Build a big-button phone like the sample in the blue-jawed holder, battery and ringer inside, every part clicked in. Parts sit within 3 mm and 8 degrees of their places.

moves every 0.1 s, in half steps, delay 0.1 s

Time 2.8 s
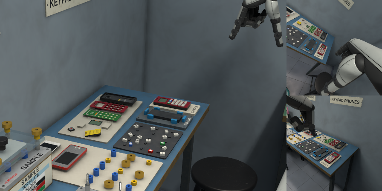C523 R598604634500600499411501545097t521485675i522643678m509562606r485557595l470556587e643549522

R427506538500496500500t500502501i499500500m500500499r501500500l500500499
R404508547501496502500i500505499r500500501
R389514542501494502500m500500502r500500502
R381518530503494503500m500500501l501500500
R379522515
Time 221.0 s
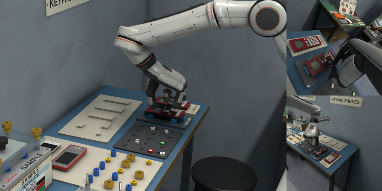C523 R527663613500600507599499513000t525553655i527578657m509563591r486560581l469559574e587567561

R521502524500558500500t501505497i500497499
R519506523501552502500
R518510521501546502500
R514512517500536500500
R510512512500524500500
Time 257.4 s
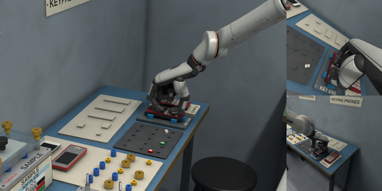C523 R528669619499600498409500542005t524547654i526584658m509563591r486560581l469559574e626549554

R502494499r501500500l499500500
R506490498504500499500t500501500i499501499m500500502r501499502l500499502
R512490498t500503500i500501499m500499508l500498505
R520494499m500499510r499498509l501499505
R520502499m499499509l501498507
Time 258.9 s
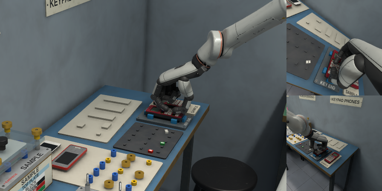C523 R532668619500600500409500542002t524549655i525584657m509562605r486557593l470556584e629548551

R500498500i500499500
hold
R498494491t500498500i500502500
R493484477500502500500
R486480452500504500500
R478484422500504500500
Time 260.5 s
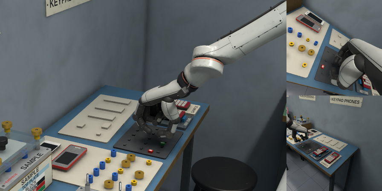C523 R516666568500600501414499551005t524548655i525586657m509562605r486557593l470556584e634547542

R492526475
R497516490
hold
hold
hold
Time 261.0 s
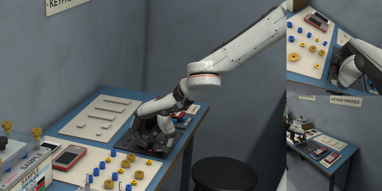C523 R514672561500600500415500552005t524548655i525586657m509562605r486557593l470556584e629547542

R503498500
hold
hold
R503498503
hold
hold
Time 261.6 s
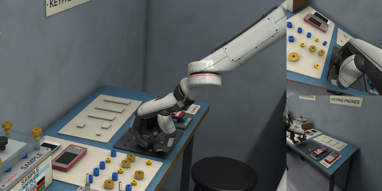C523 R515672562500600500415500552005t524548655i525586657m509562605r486557593l470556584e630547542

hold
R501502504500502500500
R499508508500504500500
R498512510
R499510508
R500506506
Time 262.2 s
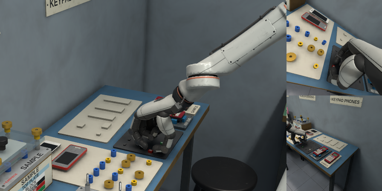C523 R514674563500600500416500554005t524548655i525586657m509562605r486557593l470556584e628548542

R501504502t500504500i500497500
Rt500506500i500495500
R503500500i500495500
Rt500503500i501494500
Rt500498500i500498500
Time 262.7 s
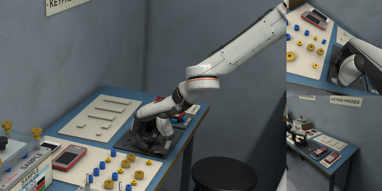C523 R514675564500600500415500553000t524553655i525582658m509562605r486557593l470556584e627548542

Rt500500499i500497498m500500499r500500499
R501496502t501503498i501497497m500499495r500500496l500500496
R502478509500502500500l501500496
R506456519498508501500i501496498m500500495r500500496l501501496
R510446536498518501500t500504498i500496499m500500495r500500496l501501496
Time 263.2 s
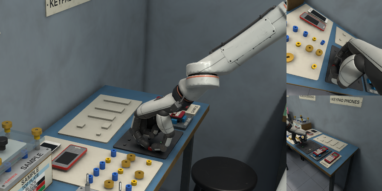C523 R514672565500600500416500555000t525551655i526581656m509561601r486557590l470556581e628548542

R514450554498530501500r500501496
R517464570498544501500m500500496r500501496l500501497
R520484580498554501500m500500496r500501496l500501497
R520492585498556501500
R520494585501556502500m500501497r500502498l500501498
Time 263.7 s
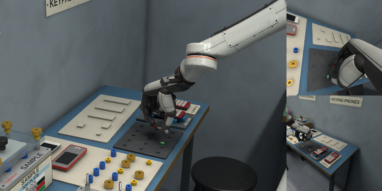C523 R518662582497600498442500582000t524551655i526581657m509561594r486558584l469558575e632547543

R520494588501558502500
R520498585501558502500
R521502587501558502500m500501500r499501499
R521506587503558500500
R521508587503558500500
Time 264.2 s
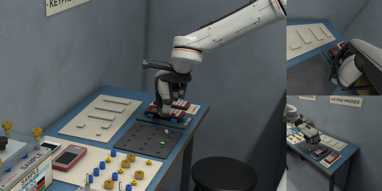C523 R523662605494600499493501600000t524552655i526581657m509563592r486560582l469559574e623548546

R520510583501556502500
R518510574501550502500
R516510565503542500500
R512514548503532500500
R509518529503522500500
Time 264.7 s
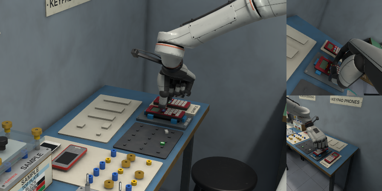C523 R527664625493600502538501593000t524552655i526581657m509563592r485560582l469559574e610553554

R505512512
R503504503
hold
hold
R500502500500498500500
R500504500500494500500
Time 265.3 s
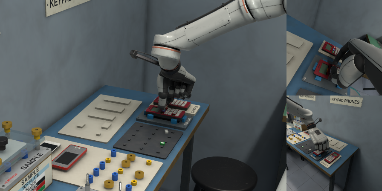C523 R528667628493600503544500590000t524552655i526581657m509563592r485560582l469559574e606555556

R502504499
R502502499
R502502499
R503500497
R502500499499500496500
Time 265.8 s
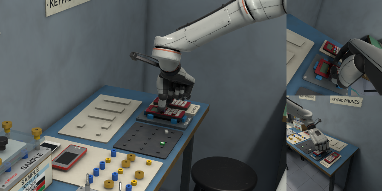C523 R528668628493600503541500591000t524552655i526581657m509563592r485560582l469559574e606555556

R500500500497500490500
hold
hold
hold
Rt500502499i500498499
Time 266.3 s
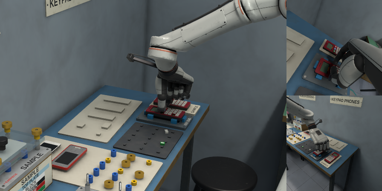C523 R528668628498600501541500591000t524552654i526581657m509563592r485560582l469559574e604556557

Rt499500500i500499500
Rt500499500i500501500
Rt500498500i500502500
Rt500497500i499503500
Rt500496500i499504500
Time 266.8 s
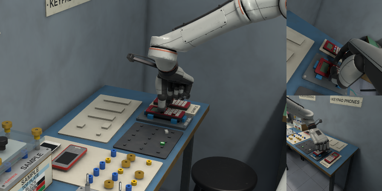C523 R528668628498600501541500591000t524551654i526582657m509563592r485560582l469559574e604556557

Rt500495500
hold
hold
Rt500500501
hold
R503496500t500501500
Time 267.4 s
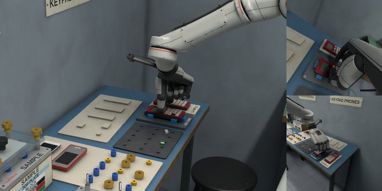C523 R528668628498600502541500591007t524546654i525586657m509563592r485560582l469559574e604556557

R502494499499500498500
R500492494497500497500i500501500m500499503r501499502l500499502
R501492486497500497500t500501500i500501499m500499507r501497504l499499502
R502494477m500499510r501496505l501496505
R503500479m500500508r500499508l501499504
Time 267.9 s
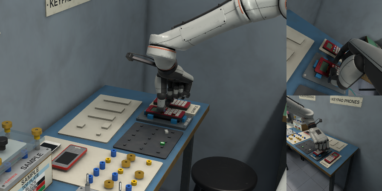C523 R528667626499600500542500591006t524547654i525587657m509562595r486558584l468558576e604556557

R502508490i500499500m500499505
R502510499i500499500m499500503r499501505l501500502
R502510499m499500502r499500503l500500502
R502508499l500500502
R502508499r500500501l500500502
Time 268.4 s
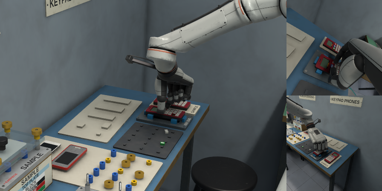C523 R528668624499600501542500591005t524547655i525586656m509561604r486557592l470556581e604556556

R502502499l501500502
R502492499
R502488499i500500501l501499502
hold
Rm500501501
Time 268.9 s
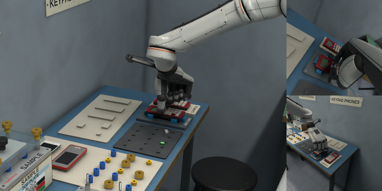C523 R528667623500600500541500591005t524547655i525587657m508561604r486557594l470556584e604556556

hold
hold
R500488484500498500500t500501500i500499499
R497480463500494500500t500503499i500496498m500500499r500500499l500501499
R494480431500492500500t500501500i500499500m500500501r500500501l500501500
R491486406500490500500t500502499i500497499m500500499r500500499l500500499
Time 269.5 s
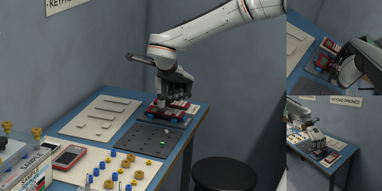C523 R527665620500600500540500592004t524548654i525586656m509562605r486557593l470555584e606555554

R488492393500488500500t501504498i501495498m500500496r500500496l500500496
R488498390499486498500t500500501i500499500m500500501r500501500l500500501
R491506390499488498500t500500501i500499500m500500502r500500501l500500501
R490512396497488500500t500498501i500501501r500500503l500500503
R492522413497490500500i500500501m500501501l501500501
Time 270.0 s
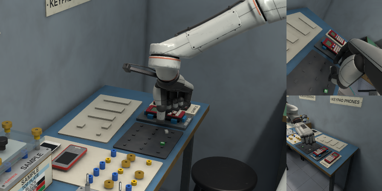C523 R524664592500600501529499596001t525550654i526584656m509561604r486557593l469556584e610552545

R493532433497494500500t500499500
R497532456
R499526474
R499514490
R500504497497498500500
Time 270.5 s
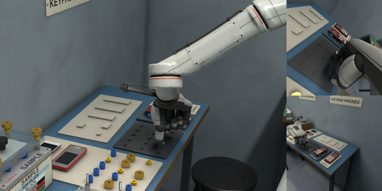C523 R523671575500600501525499597002t525549654i526584657m509562605r486557594l470556585e608553541

hold
hold
R507502505
R512506508500498500500
R513510510
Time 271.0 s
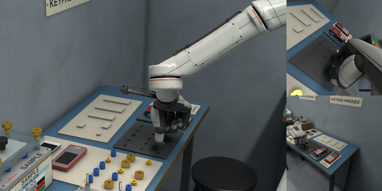C523 R523672575500600500524500597002t525549654i526584657m509562605r486557594l470556585e608553541

R509510508
R504508505
R504504502t500503501i500497500
R503502500t500505501i500495500
Rt500505500i501494500
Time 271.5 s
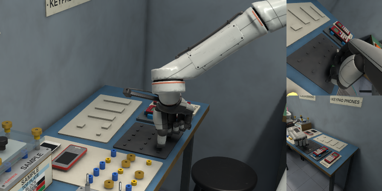C523 R524674576500600500523500597000t525551655i526583657m509562605r486557594l470556585e608553541

Rt500504500i501494500
Rt500504500i501494500
Rt500500498i500498498r500500499
Rt500503497i500497497m500500497r500500496l500500497
Rm500500495l501500496
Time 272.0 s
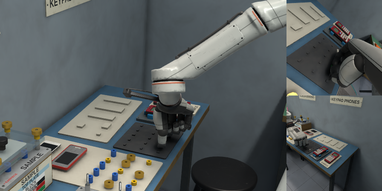C523 R524674576500600500523500597000t524554656i526578658m509562605r486557594l470556585e608553541

R503494503t501505498i501496498r500500496
R503476510501496502500m500500495r500500496l501501496
R503454519500492503500m500500496r500500496
R503448534498478501500i500496498m500500496r500501496l500501497
R503454550501464502500m500500496r500501496l500501497
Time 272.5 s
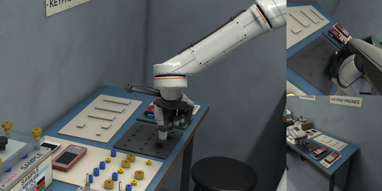C523 R524670578499600500520500598000t524553655i527578657m509562598r486557587l470557579e612552542

R503470560501452504500m500500496l500501497
R503484563501444504500m500501496r499501497l500501497
R505492564501440504500
R503494563500442506500r499502498
R504496557500448506500
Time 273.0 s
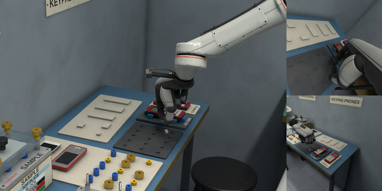C523 R524663594498600499474501596000t524553655i526579657m509563592r486558582l469558574e627548544

R503498550501454504500
R502500546501458504500
R501500538500468506500
R502500530500476506500
R502500524500478503500
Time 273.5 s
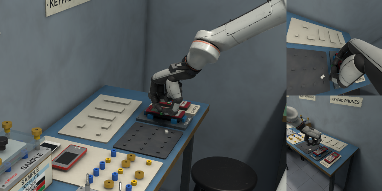C523 R524663607497600495434501575000t524553655i526579657m509563592r485559582l469558574e631547546

R502500524501480502500
R502502527500480503500
R504502526500480503500
R502502527500478503500
R502504524498478501500
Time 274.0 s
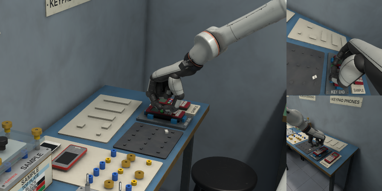C523 R525664613496600495422500562000t524553655i526579657m509563592r485559582l469558574e629548549

R501504523498478501500
R501506523500480503500
R501516523501482502500
R500512516501488502500
R501504504
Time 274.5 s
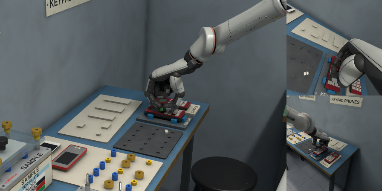C523 R524667620497600493411500545000t524553655i526579657m509563592r485559582l469558574e624549556

hold
hold
R503502500500498500500
R502506499
R502506499500498500500
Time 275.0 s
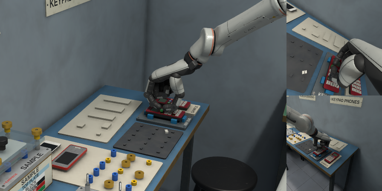C523 R524667621496600493410500543000t524553655i526579657m509563592r485559582l469558574e624549556

R502504499
R504502499
R506502500
R504500499505500496500
R500502497509500495500
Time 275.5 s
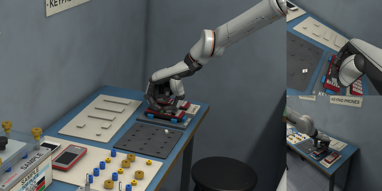C523 R525668621496600493409500542000t524553655i526579657m509563592r485559582l469558574e624550557

R500500497507500496500
hold
hold
Rt501503499i501496498
Rt500501500i500499500
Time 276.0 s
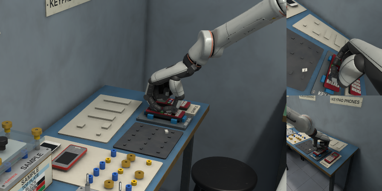C523 R525669621499600498409500543000t525554655i526579657m509563592r485559582l469558574e624549556

Rt500499500i500501500
Rt500498500i500502500
Rt500497500i500502500
Rt500496500i499503500
Rt500495501i499503500
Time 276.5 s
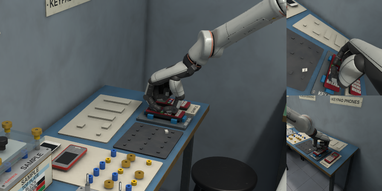C523 R525669621499600498409500542000t525552654i526581658m509563592r485559582l469558574e624549556

hold
Rt500497501
Rt500497501
Rr501500500l499500500
R502498499
R502496499
R504492499503500500500
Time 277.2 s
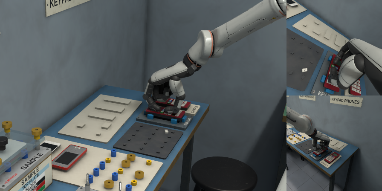C523 R525668621499600498409500543004t525547655i525584658m509563592r486559582l468558574e624549555

R509488498504500499500t500501500i500501500m500500501r499500501l501500501
R516492497504500499500t500502500m500499507r499497504l501500503
R520498499i500500499m500499510r500496505l502498507
R516506500m500498507r500499508l501498506
R507508499m500499505r500500506l500500504
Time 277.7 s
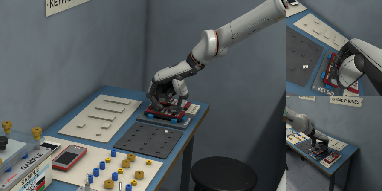C523 R528668620500600500410500543003t525549655i525584657m509562600r486556586l469557579e626549553

R502510499m500500503r500501505l500500502
R502510499m500500503l500500502
R502508499m499501502r500501502
Ri500500501l501499501
R502498499m500501501l501499501
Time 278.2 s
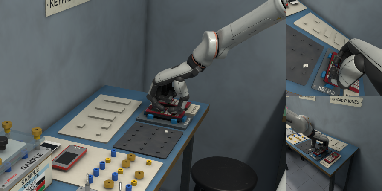C523 R528669620499600500410499543002t525549655i525584656m509561604r486557593l469557583e626549554

R502490499t500501500
R502490499
Rm500500501l500500501
hold
hold
hold
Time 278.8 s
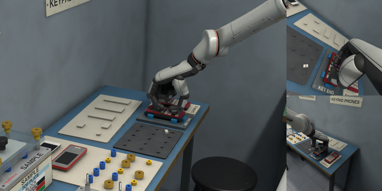C523 R528667620500600500410500543002t525550655i525584657m509561605r486557593l470556584e627549553

hold
R500498500
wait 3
R501490492500510500500t500498500i500502500
R500482484500520500500
R500484482500522500500t500498500
R500492482500522500500
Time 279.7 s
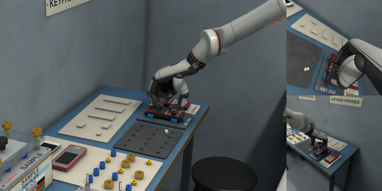C523 R528665618500600500415500553005t525548655i526586657m509562605r486557593l470556584e629548550

R500496482500524500500
R499498483500524500500
R499498483500524500500
R500498482499526498500
R500496482499528498500
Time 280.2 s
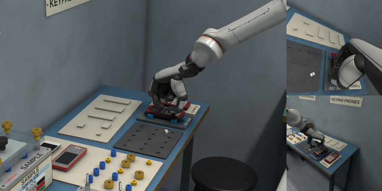C523 R528664613500600500430500571005t525548655i526586657m509562605r486557593l470556584e631547547

R500496482500530500500
R498500476500536500500
R498502467500546500500
R497502463500554500500
R498504460499556498500
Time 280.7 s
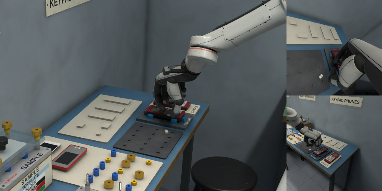C523 R527664607499600500457500590005t525547655i526586657m509562605r486557593l470556584e630547546

R496514461500548497500
R496526461500534497500
R499532464499520498500
R501530473497510500500
R501522483497504500500
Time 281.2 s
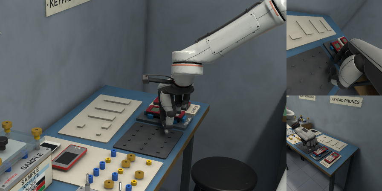C523 R526670597499600501490499600005t525547655i526586657m509562605r486557593l470556584e621549545

R502508493499502498500
hold
hold
hold
hold
R504504505500496500500
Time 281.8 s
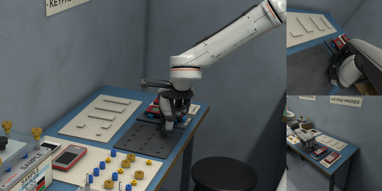C523 R526671595500600500492500600005t525547655i526586657m509562605r486557593l470556584e619550545

R508508509500494500500
R509510511
R506510508
R505508503
R503506500t500504500i500497500
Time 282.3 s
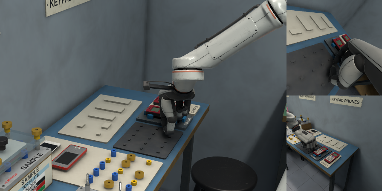C523 R528674597500600500489500599005t525547655i526586657m509562605r486557593l470556584e619550546

Rt500506500i500494500
hold
Rt500503500i501494500
Rt500499500i500498499
Rt500501498i500497497m500500498r500500499l501500499
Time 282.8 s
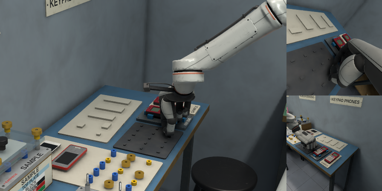C523 R528675597500600500489500599000t525552655i526582658m509562605r486557593l470556584e618550546

R503496503500498500500t500503498i500496497m500499495r500500496l501501496
R505474509500494500500i501496498
R507450518498488501500m500500495r500500496l501501496
R510446521498472501500t501505498m500500495r500500496l500501497
R510456521498458501500r500500496l500501497
